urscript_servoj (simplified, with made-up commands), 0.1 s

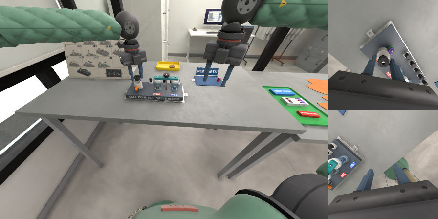R joints 140 64 -113 137 -60 91 -67, 476 -266 1022, 0 0 -100, -70 -71 0, 56. L joints 112 33 -98 111 -72 87 -79, 678 32 959, 0 0 -100, 42 -91 0, 37. Torso joints 464. Camera 141 -16 1228, 71 -12 -69, -17 -99 0
right: servoj([2.4356, 1.1252, -1.9720, 2.3858, -1.0520, 1.5884, -1.1758])
right: rq_move(125)
left: servoj([1.9490, 0.5818, -1.7125, 1.9320, -1.2597, 1.5236, -1.3866])
left: rq_move(169)
set_torso([0.464])

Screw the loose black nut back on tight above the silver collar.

left: servoj([1.9859, 0.5761, -1.7558, 1.9309, -1.2374, 1.4928, -0.9434])
